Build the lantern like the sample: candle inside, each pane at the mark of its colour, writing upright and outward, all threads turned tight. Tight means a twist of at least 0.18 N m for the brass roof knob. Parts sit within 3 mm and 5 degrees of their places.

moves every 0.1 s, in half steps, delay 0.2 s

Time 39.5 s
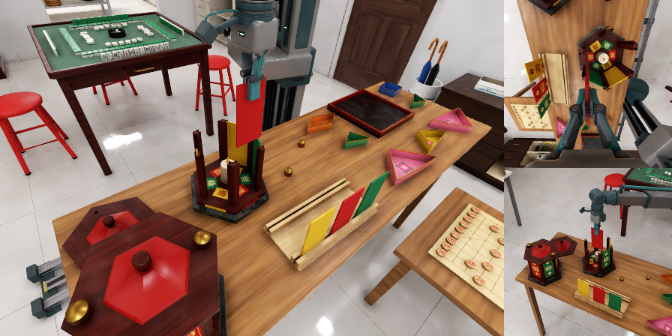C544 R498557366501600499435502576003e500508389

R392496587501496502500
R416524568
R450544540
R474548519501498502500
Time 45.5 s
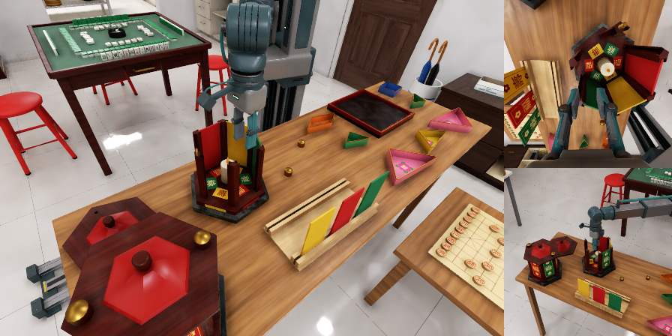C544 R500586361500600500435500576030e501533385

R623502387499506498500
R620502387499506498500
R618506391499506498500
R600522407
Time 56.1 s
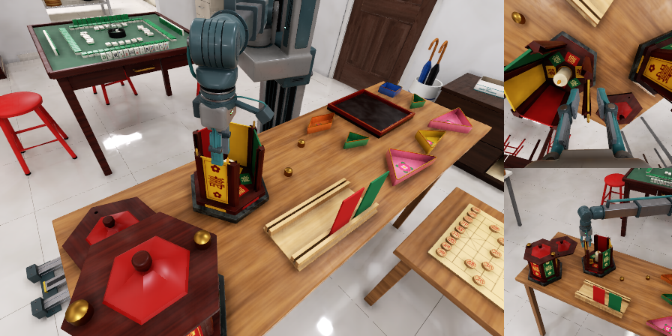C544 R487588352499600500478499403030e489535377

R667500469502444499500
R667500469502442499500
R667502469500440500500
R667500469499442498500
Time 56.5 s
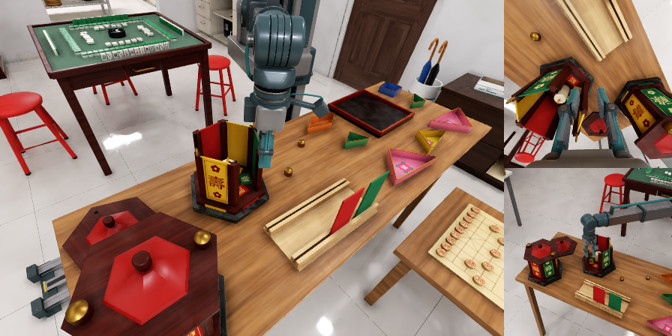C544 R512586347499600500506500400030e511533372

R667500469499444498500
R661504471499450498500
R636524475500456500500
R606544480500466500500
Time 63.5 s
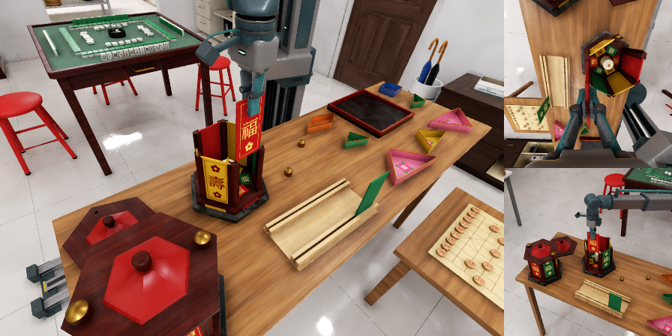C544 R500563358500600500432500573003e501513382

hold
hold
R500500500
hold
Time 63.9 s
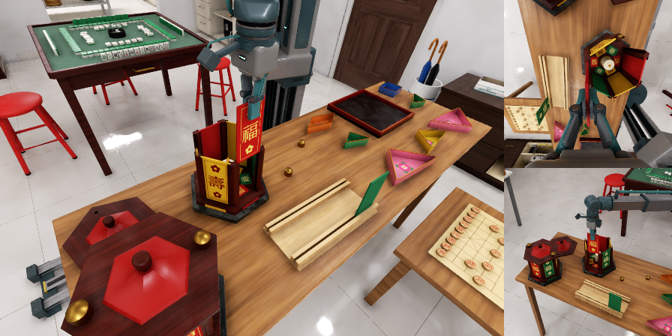C544 R500565358500600500432500573003e501515382

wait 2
R500514500
R500532500
R500562500
R500586500
R501604502
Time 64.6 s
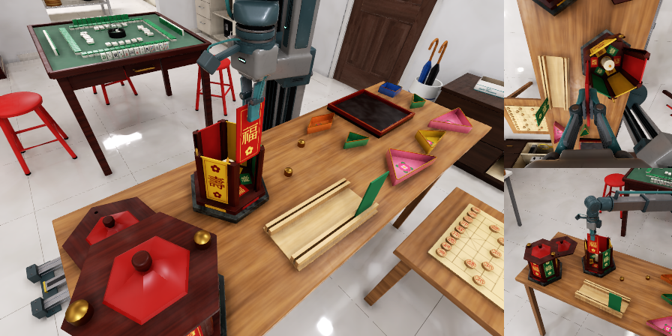C544 R500567358500600500432500573003e501516382

R501610502
R501610502
R500604500
R500584500
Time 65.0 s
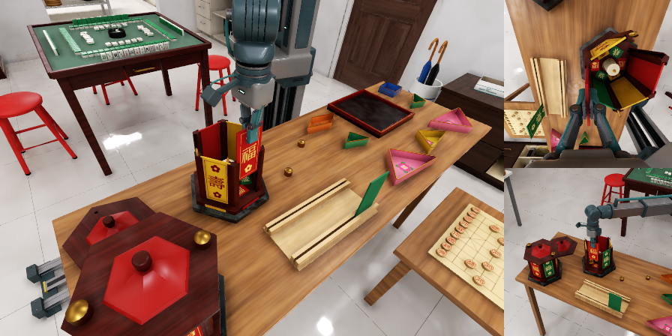C544 R501582358500600500432500573003e501530382

R500562500
R500542500
R500528500
R500516500
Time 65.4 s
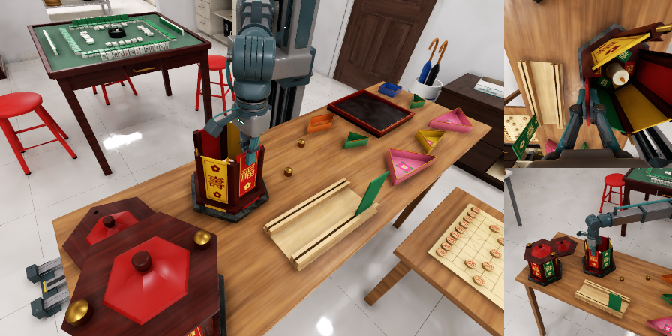C544 R500597358500600500432500573003e501543383

hold
hold
hold
R500502500500500500512
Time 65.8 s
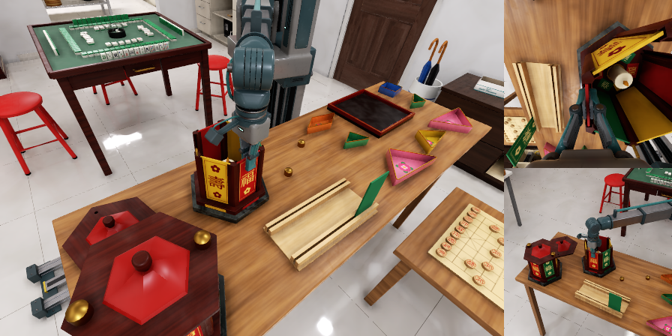C544 R501601358500600500432500573003e501546383

hold
hold
hold
hold
hold
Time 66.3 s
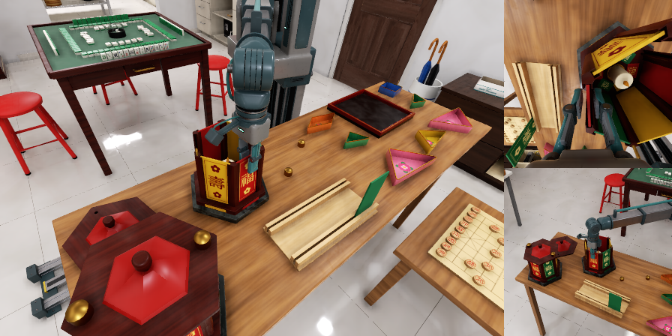C544 R501601358500600500432500573018e501547383

R500480500
R503458500500500500512
R514424499
R536408498500502500500
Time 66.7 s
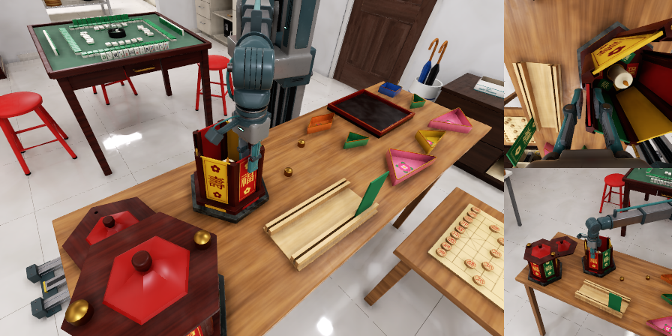C544 R501600358500600500432500573018e501546383

R579424495500504500500
R622456493500506500500
R654484491500506500500
R667496489500506500500
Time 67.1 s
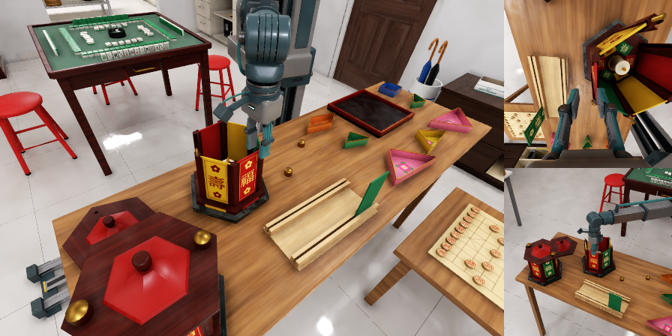C544 R508587357500600500432500574030e505535382

R668498490500508500500
R671500491500508500500
R670500492500508500500
R670500492499508498500
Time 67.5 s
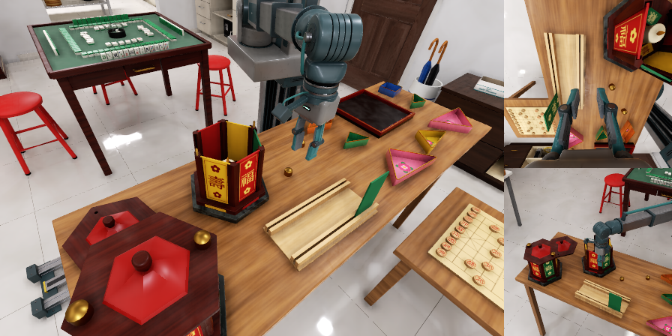C544 R535586355499600500436500576030e528533380

R668500490500508497500
R664504491
R641524491502506499500
R609544495500504500500
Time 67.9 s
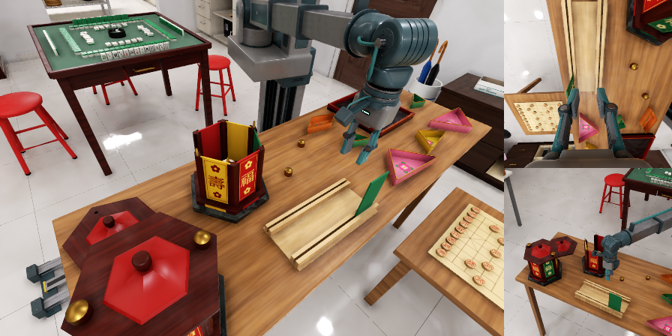C544 R563586354500600500439500579030e553533378

R565556496
R532554499
R510536500
hold
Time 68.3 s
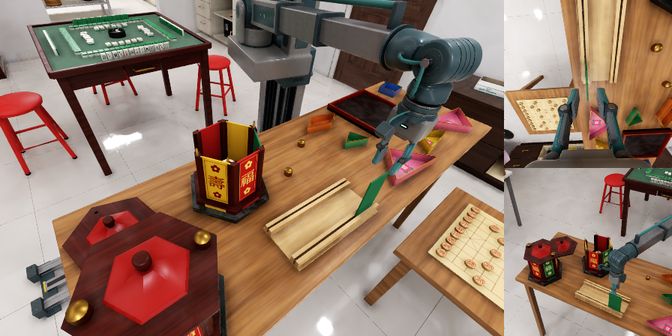C544 R580592353499600500441499581030e571538376

hold
hold
hold
hold
hold
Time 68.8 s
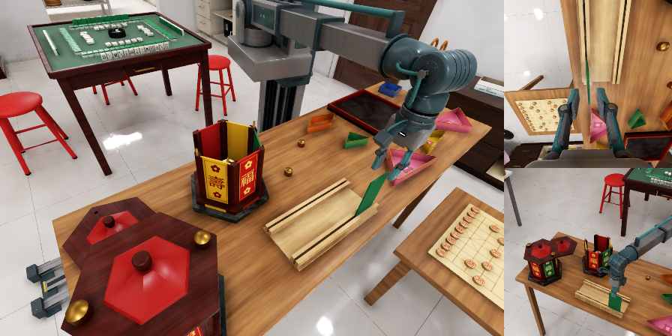C544 R581596353500600500441500581030e572542376

R500514500498502497500
R498530501494502495500
R497548500
R498558501
R500556500
R500548500
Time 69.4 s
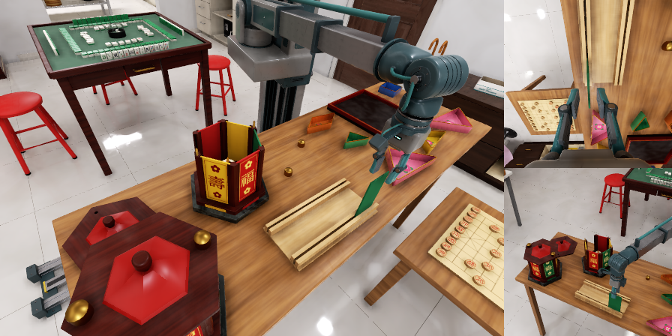C544 R580600353502600498442503581030e571545377

R500530500
hold
hold
R500500500500500500470
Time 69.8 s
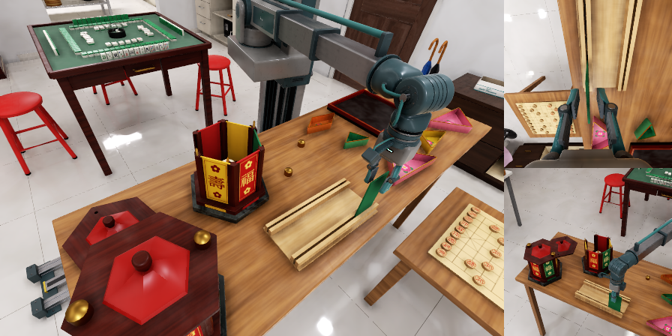C544 R580608353502600497442504581030e571552378

hold
hold
hold
hold
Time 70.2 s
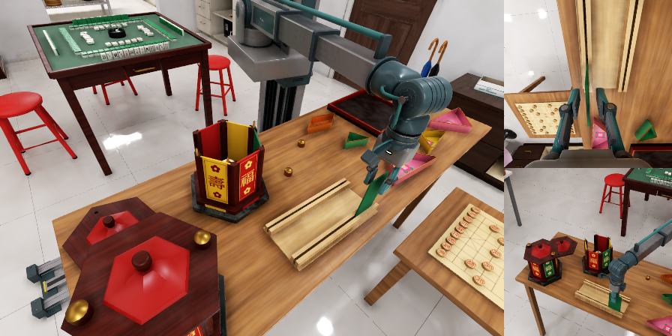C544 R580608353502600497442504581024e571553378

hold
hold
hold
R500482500
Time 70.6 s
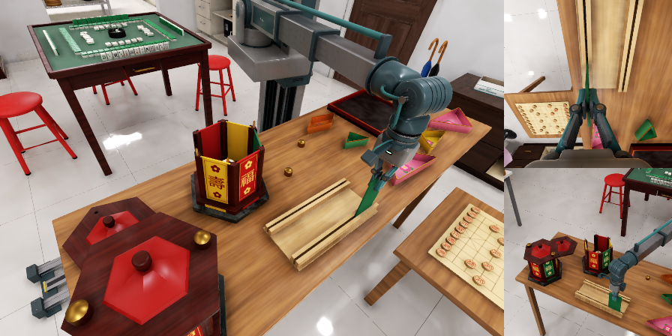C544 R580608353502600497442503581003e571553378

R500460500
R497422500500496500500
R491394502500490500500
R477368503500480500500
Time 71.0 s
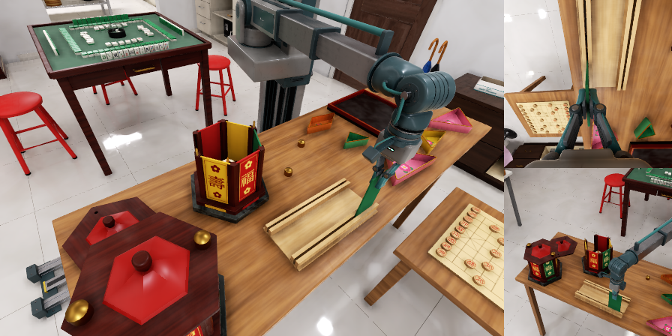C544 R580605353502600497442503581003e571551378

R459358506500472500500
R432362509501462502500
R406374511501456502500
R379400516501454502500
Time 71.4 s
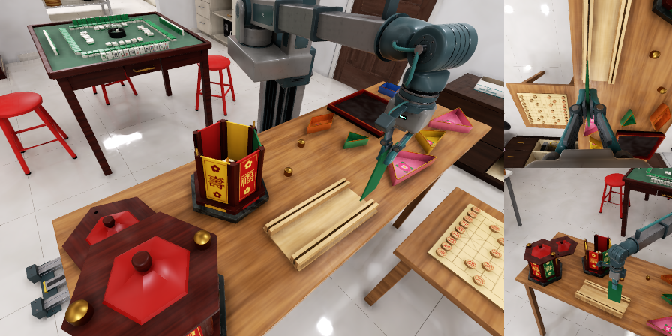C544 R576584353502600497433504574003e568534378

R363422518501452502500
R349446519501454502500
R343460518501454502500
R342470520501454502500
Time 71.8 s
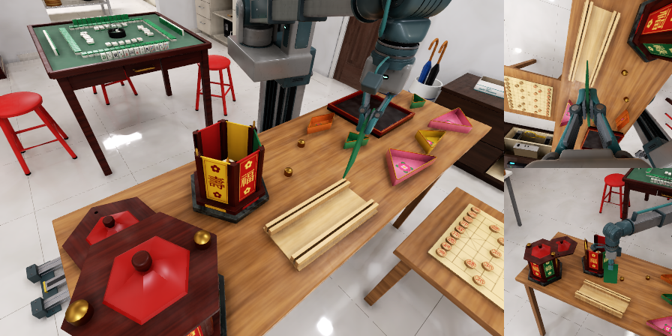C544 R557567356502600498416503554003e552518380

R340472521501454502500
R340472521500454503500
R339474519500456503500
R339474519500458503500
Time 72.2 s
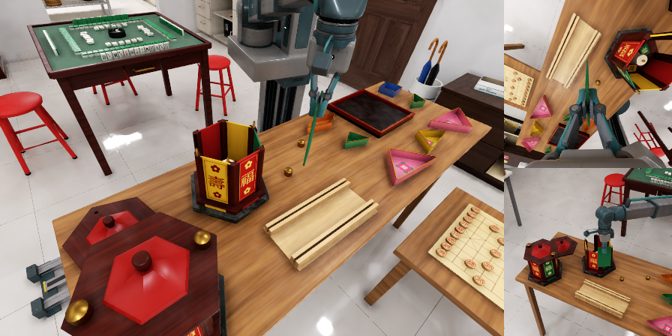C544 R531562359502600500405502530003e529512383

R339474519500458503500
R340472521501460502500
R340472521501462502500
R340474521501466502500
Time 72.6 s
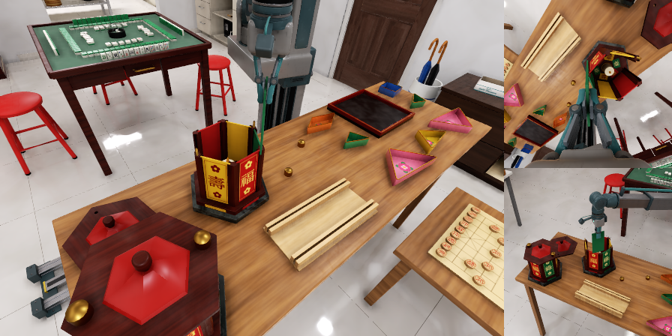C544 R504558363501600500400501506003e506509386

R344480520500468503500
R368502517500472503500
R400528513500476503500
R440546507
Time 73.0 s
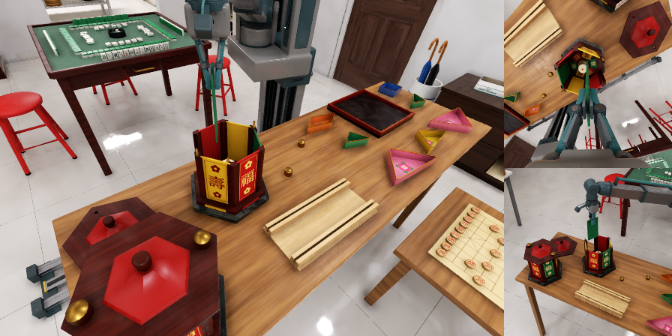C544 R478554366501600500401501486003e483505389

R472548503
R491534502500498500500
hold
hold
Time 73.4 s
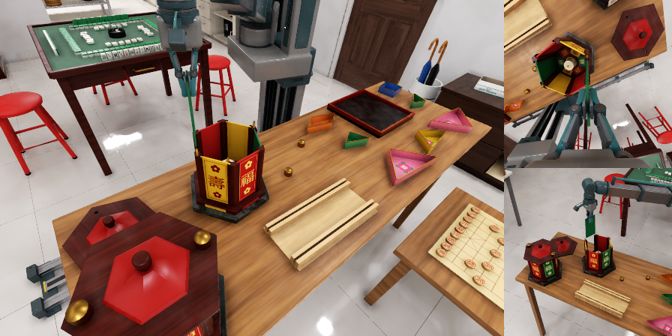C544 R468560368500600500402500478003e472510391

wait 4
R502502499
R502508499
R502512499
R500514500
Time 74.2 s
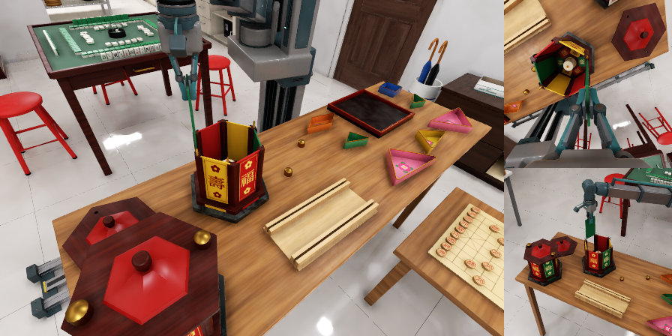C544 R468562368500600500403500478003e472512391

R500514500
R500512500
R500508500
R500504500
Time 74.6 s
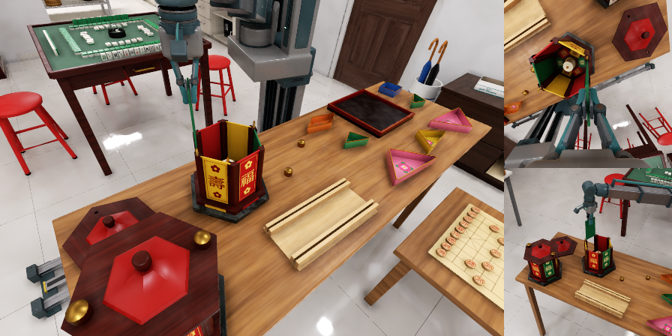C544 R468564367500600500403500478003e472514391

hold
hold
R500516500
R500534500
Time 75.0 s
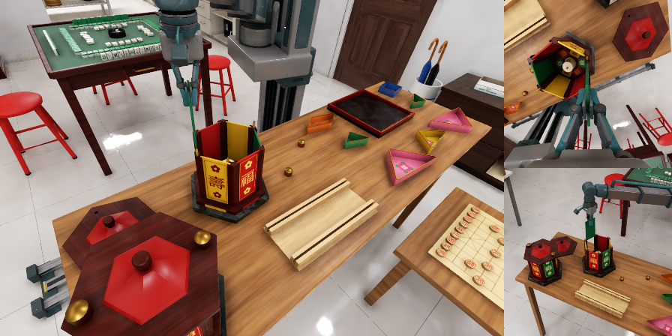C544 R468565367500600500403500478003e472515391

R500562500
R500584500
R502602499
R502610499500498500500
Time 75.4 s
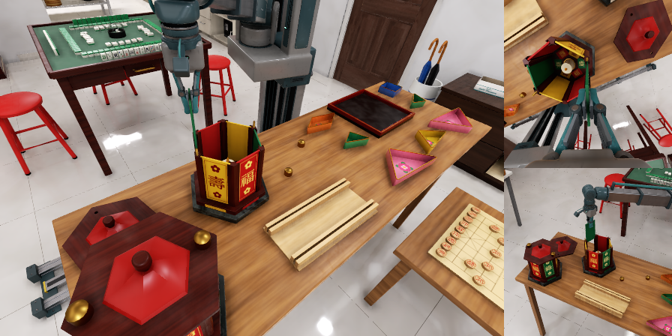C544 R468571367500600500403500478003e472519391

R502610499
R501604502
R501584502
R501564502
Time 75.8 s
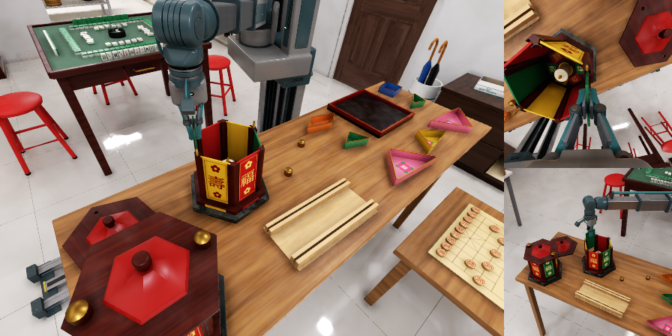C544 R468589367500600500403500477003e472534391

R500542500
R500528500
R500516500
hold
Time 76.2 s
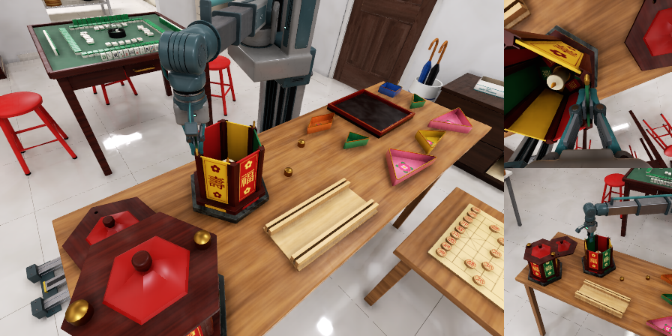C544 R468600367500600500403500477003e473545392

hold
hold
R500500500500500500512
hold
hold
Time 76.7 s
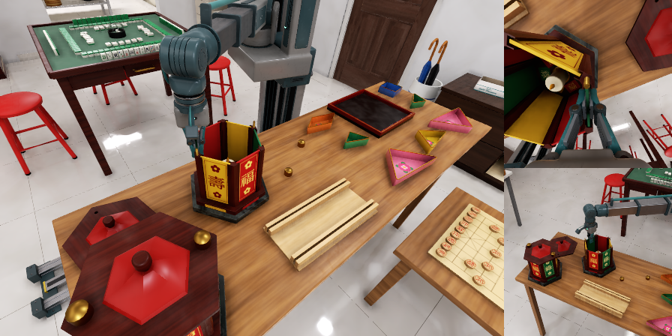C544 R468601367500600500403500477003e472546392

hold
hold
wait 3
R500482500
R500460500500500500532
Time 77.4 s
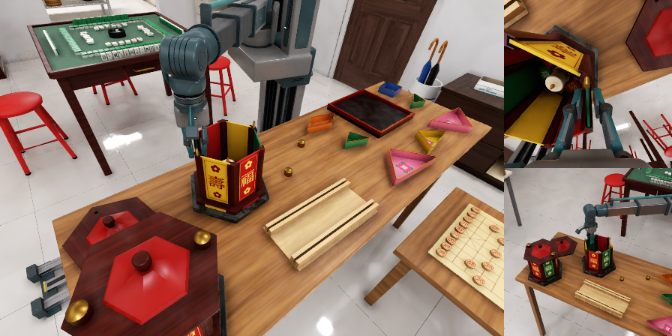C544 R468601367500600500403500477018e472546392

R495424496
R487402490
R455412467
R421442442
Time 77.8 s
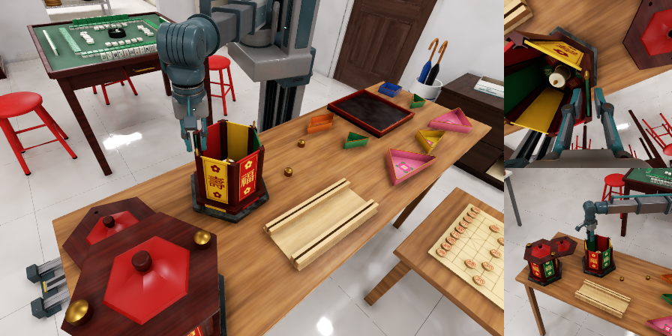C544 R468593367500600500403500477026e472542392

R391484419
R377516410
R373536408
R373544408
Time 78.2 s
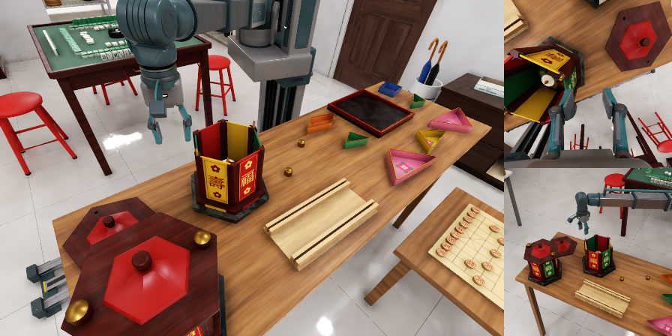C544 R455585358500600500403500477050e463532384

R374550407
R378558412
R390580421
R409602433
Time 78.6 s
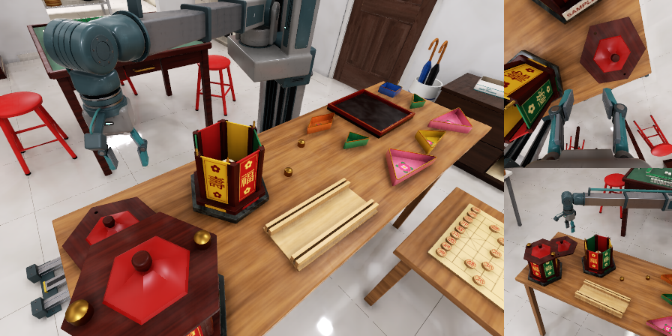C544 R434592343501600500403501477050e444537368

R438614454
R462612473
R483592488
R495568496
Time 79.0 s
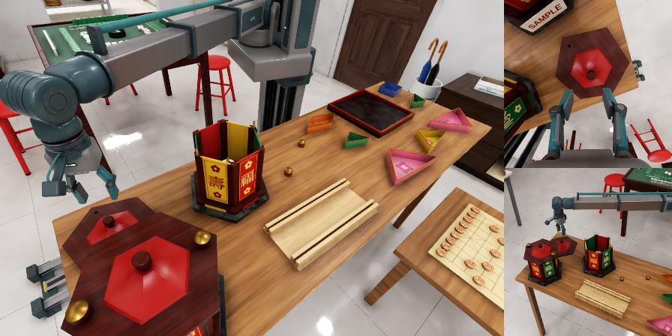C544 R420608332501600501403501477050e429550356

R499540498
hold
hold
hold
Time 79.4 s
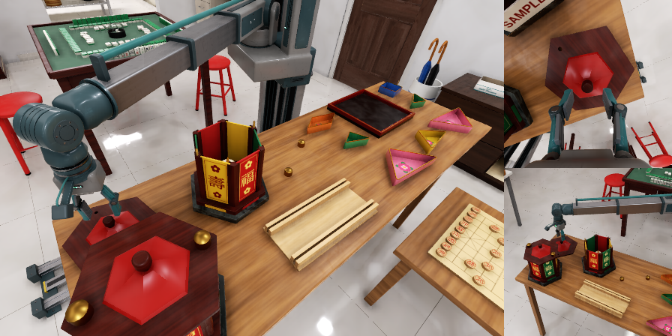C544 R418619332500600500403500477050e427562355

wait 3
R501520502
R504540502
R504556502
R503556500
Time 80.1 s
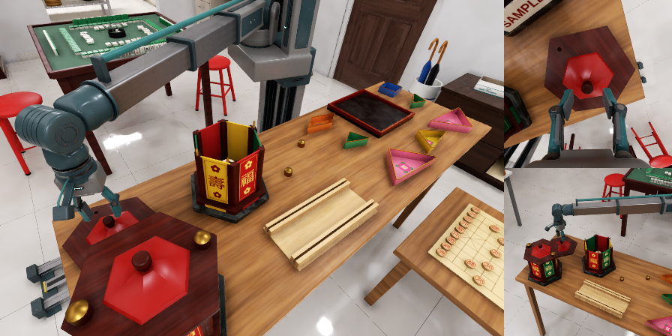C544 R418620332500600500403500477050e427563355

R500540500
hold
hold
R500502500500500500460
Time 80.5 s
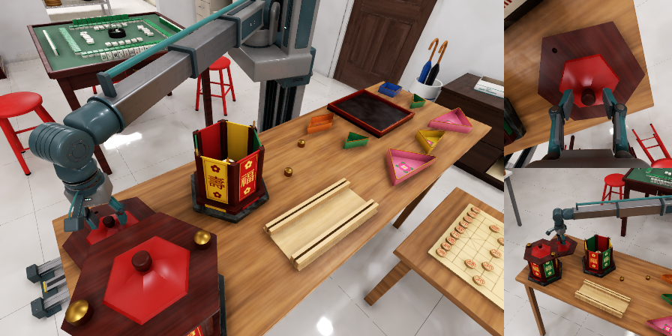C544 R419629332500600500403500477050e427570355

R500500500500500500460
R500500500500500500460
R500500500500500500460
R500500500500500500470
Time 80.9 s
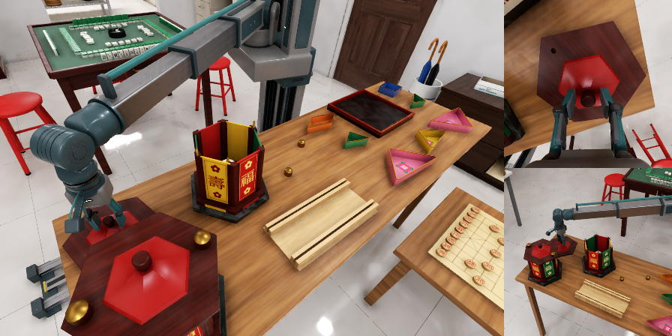C544 R419629332500600500403500477036e427571355

hold
hold
hold
R500480500500498500500
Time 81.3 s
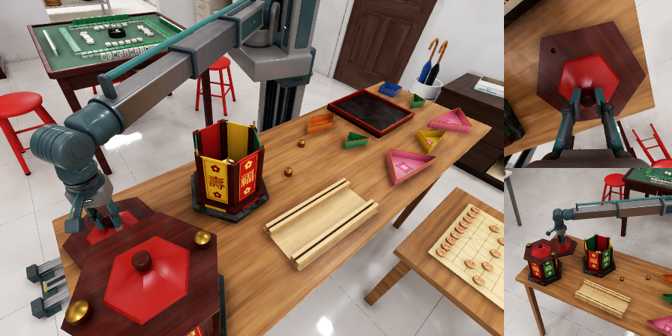C544 R419629332500600500403500477022e427571355

R500458500500496500500
R500418500500488500500
R501384502500480500500
R505356504500468500500
R513342508500458500500
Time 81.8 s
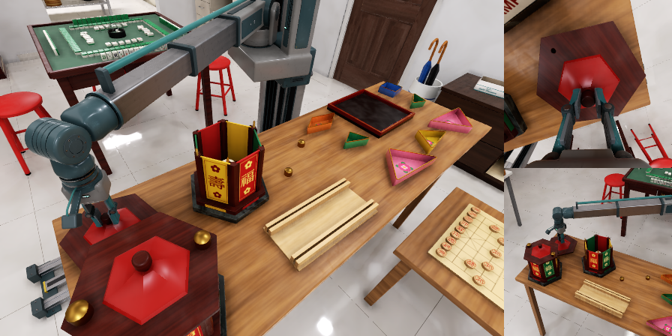C544 R419624332500600500403500475022e427567355

R529338518500446500500
R547344529500438500500
R571360544500430500500
R592378556500424500500
